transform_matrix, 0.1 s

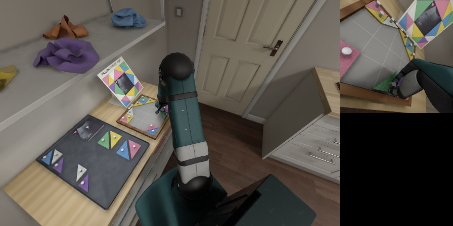R 544 -188 40, -21 -27 -94, 97 10 -24, 3, tips 15 34 124, 16 60 125, 6 44 71. Base. Camera 4 129 769, 54 -37 -76, -56 -83 0
matrix: -0.158 0.966 -0.207 0.544 0.958 0.099 -0.270 -0.188 -0.240 -0.241 -0.940 0.040; gripper: 0.003; thumb: 0.015 0.034 0.124; index: 0.016 0.060 0.125; middle: 0.006 0.044 0.071
base: 0.000 0.000 0.000

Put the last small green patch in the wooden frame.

matrix: -0.108 0.969 -0.224 0.543 0.970 0.054 -0.236 -0.191 -0.216 -0.243 -0.946 0.040; gripper: 0.000; thumb: 0.015 0.037 0.123; index: 0.016 0.057 0.124
